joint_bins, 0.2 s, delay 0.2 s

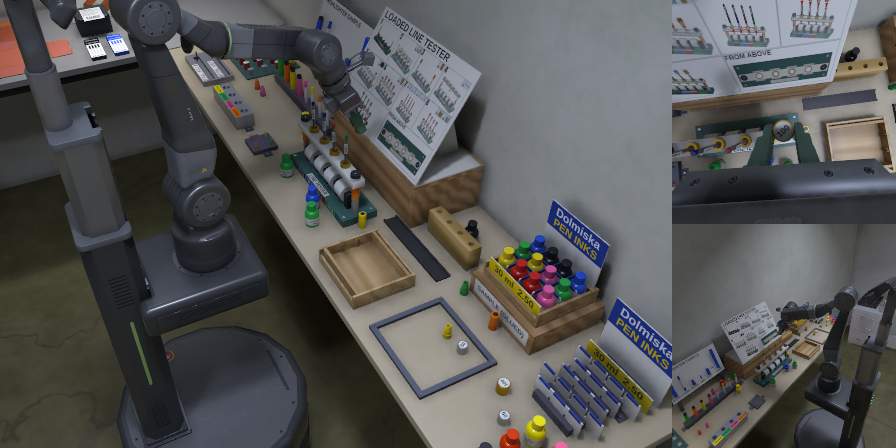R joints -9 2 105 -8 49 16, 457 -22 265, 41 -3 -91, -5 -100 1, 25. Torso joints 404. Base. Camera -170 -1174 1088, 33 68 -65, 89 -45 -1

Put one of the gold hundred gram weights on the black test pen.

91 134 117 109 156 203 45 128 128 128 128
